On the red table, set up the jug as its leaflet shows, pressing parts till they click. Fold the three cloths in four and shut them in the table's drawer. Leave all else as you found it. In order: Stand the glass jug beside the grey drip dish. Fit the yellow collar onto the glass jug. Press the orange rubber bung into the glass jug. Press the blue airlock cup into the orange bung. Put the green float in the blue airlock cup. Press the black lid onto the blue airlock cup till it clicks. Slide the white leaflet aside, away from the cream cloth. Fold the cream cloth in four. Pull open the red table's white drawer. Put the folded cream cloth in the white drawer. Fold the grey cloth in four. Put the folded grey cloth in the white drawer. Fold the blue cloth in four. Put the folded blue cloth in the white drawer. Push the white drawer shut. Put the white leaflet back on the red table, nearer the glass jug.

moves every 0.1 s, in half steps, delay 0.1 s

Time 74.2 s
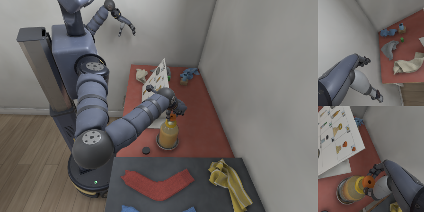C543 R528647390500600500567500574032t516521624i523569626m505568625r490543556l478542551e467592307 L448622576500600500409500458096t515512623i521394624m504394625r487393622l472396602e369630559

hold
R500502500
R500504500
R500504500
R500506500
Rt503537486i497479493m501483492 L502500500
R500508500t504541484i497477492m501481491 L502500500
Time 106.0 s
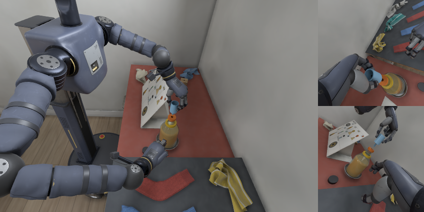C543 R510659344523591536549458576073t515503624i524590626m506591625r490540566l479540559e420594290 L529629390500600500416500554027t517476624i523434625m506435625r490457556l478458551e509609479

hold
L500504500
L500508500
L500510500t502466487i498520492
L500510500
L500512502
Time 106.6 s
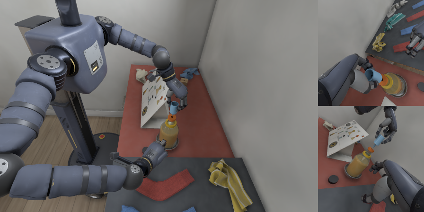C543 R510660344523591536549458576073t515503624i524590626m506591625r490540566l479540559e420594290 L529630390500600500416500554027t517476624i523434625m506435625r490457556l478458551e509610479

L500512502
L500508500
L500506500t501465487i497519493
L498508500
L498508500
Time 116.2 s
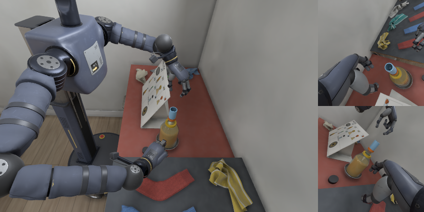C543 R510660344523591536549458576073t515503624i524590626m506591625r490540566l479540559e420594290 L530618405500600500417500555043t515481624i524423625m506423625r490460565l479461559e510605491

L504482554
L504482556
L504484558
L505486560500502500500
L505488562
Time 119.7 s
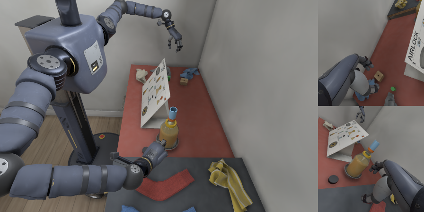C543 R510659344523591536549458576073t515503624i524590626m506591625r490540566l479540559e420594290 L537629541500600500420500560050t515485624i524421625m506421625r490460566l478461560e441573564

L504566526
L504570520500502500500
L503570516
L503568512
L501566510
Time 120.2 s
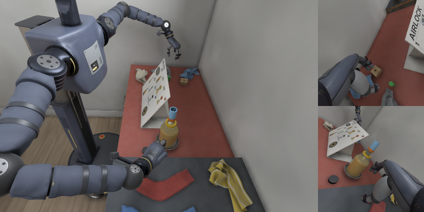C543 R510659344523591536549458576073t515503624i524590626m506591625r490540566l479540559e420594290 L538648547500600499420500560050t515485624i524421625m506421625r490460566l478461560e445577564

L500564506
L500560504
L500558502502502500500
L500554500
L500552500
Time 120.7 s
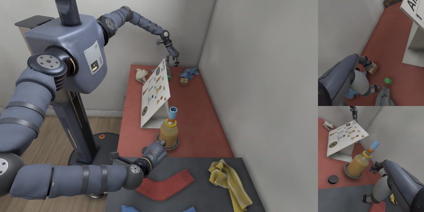C543 R510659344523591536549458576073t515503624i524590626m506591625r490540566l479540559e420594290 L538664548500600500421500561050t515485624i524421625m506421625r490460566l478461560e449583563

L500550500
L500548498
L500544496
L500540498
L500538498
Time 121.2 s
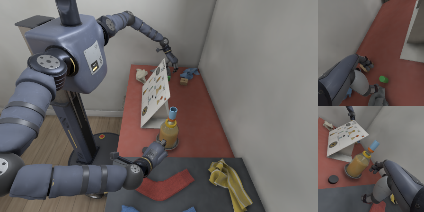C543 R510659344523591536549458576073t515503624i524590626m506591625r490540566l479540559e420594290 L538677548500600500421500561050t515485624i524421625m506421625r490460566l478461560e453590562

L498534498
L498520498
hold
hold
hold
hold
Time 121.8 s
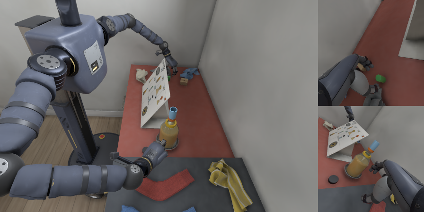C543 R510659344523591536549458576073t515503624i524590626m506591625r490540566l479540559e420594290 L538683548500600500421500561050t515485624i524421625m506421625r490460566l478461560e454593561

L498510500
L496518498
L496522498500502498500
L496522498
L496522498
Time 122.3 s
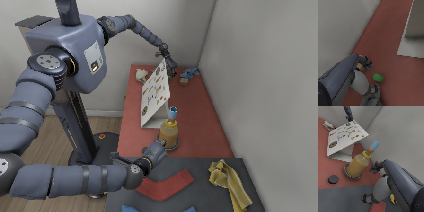C543 R510659344523591536549458576073t515503624i524590626m506591625r490540566l479540559e420594290 L538687548501600500421500562050t515485624i524421625m506421625r490460566l478461560e455595561

L498520500
L500520500
L500518500
L500512500
hold
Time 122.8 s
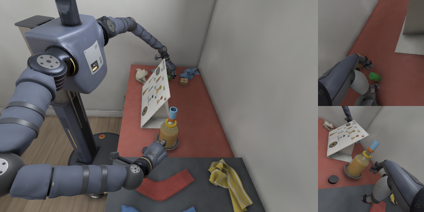C543 R510659344523591536549458576073t515503624i524590626m506591625r490540566l479540559e420594290 L537692548501600500421500562050t515485624i524421625m506421625r490460566l478461560e456598560

L500500500
hold
Lt500496500i500504500m500504500
Lt500495500i500505500
Lt500495500i500505500m500504500
Lt500496500i500505500m500504500
Lt500497500i500504500m500504500
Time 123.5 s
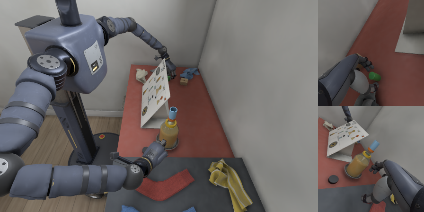C543 R510659344523591536549458576073t515503624i524590626m506591625r490540566l479540559e420594290 L537693548501600500421500562041t515481624i524425625m506425625r490460566l478461560e456599560

Lt500497500i500504500m500504500
Lt500497500i500504500m500504500
Lt500497500i500504500m500504500
Lt499497500i500504500m500504500
Lt499497500i500504500m500504500
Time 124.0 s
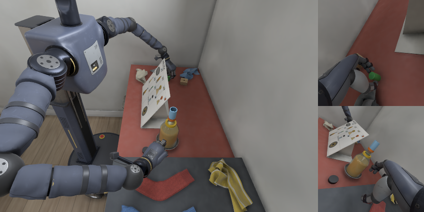C543 R510659344523591536549458576073t515503624i524590626m506591625r490540566l479540559e420594290 L537693548501600500421500562030t516477624i524432625m506431625r490460566l478461560e456599560

Lt500497500i500504500m500504500
Lt500496500i500504500m500504500
Lt500496500i500505500m500504500
Lt500496500i500505500m500504500
Lt500496500i500505500m500504500
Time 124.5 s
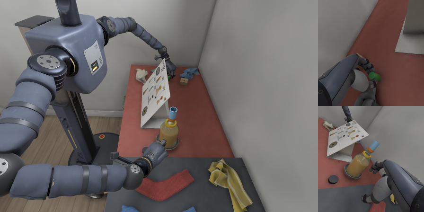C543 R510659344523591536549458576073t515503624i524590626m506591625r490540566l479540559e420594290 L537693548501600500421500562019t515472624i524438625m506438625r490460566l478461560e456599560

Lt500501500i500499500m500502500
Lt501495499i499502499m500501499r500500499l501500499
Lt501489497i499505498m500503498r500500497l501500497
hold
Li499506498m500504498r500500497l501500497
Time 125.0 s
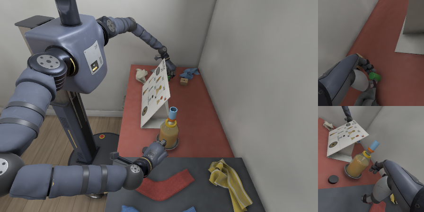C543 R510659344523591536549458576073t515503624i524590626m506591625r490540566l479540559e420594290 L537693548501600500421500562016t515471624i524440625m506439625r490460565l479461559e456599560

Lr500500497l501499497
Lr500500497
Lr500500497l500500498
L500498500t501490498r500500497l500500498
L500492500m500504499l500500498
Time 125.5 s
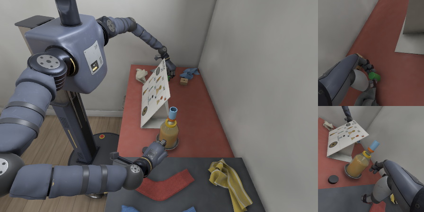C543 R510659344523591536549458576073t515503624i524590626m506591625r490540566l479540559e420594290 L537693548501600500421500562015t515470624i524440625m506440624r490460560l479460555e456599560

L500486500t501489497i499506498r500499497l500499498
L500482500
L500478500m499505498l500499499
L500464500i499507498r500499499l500499499
L500450500t501489497
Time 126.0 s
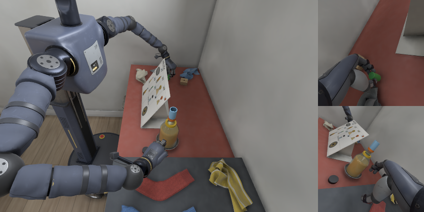C543 R510659344523591536549458576073t515503624i524590626m506591625r490540566l479540559e420594290 L537689548501600500421500562015t515470624i524440625m506440625r490459557l479459552e455596560

L500442502t501488497r499499499l500499499
L500446500m500506498r499498499
L500468500
hold
L500500500498500502500t501487496
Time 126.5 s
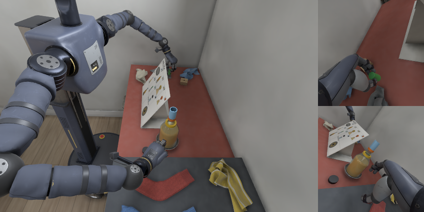C543 R510659344523591536549458576073t515503624i524590626m506591625r490540566l479540559e420594290 L537676548501600500421500562015t515470624i524440625m506440625r490457556l478458551e452589562

Li499507498
hold
L500496500
L500484500
L500470502500498500500
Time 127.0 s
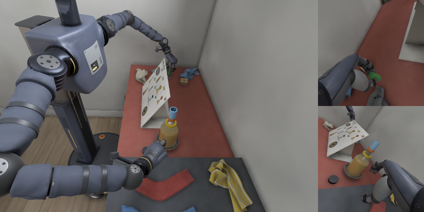C543 R510659344523591536549458576073t515503624i524590626m506591625r490540566l479540559e420594290 L537676548500600500421500562014t515469624i524440626m506440625r490457556l478458551e452589562

L500462504
L500458502
L500456502
L500452500500498500500
L500450500
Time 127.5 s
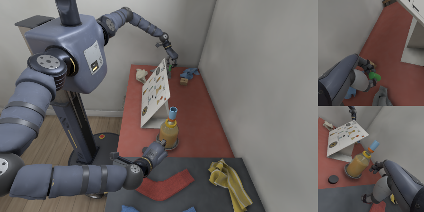C543 R510659344523591536549458576073t515503624i524590626m506591625r490540566l479540559e420594290 L537666548500600500421500561014t515469624i524440626m506440625r490457556l478458551e449584563

L500448498
L502444498
L502440494
L499440492
L499438488e484486501
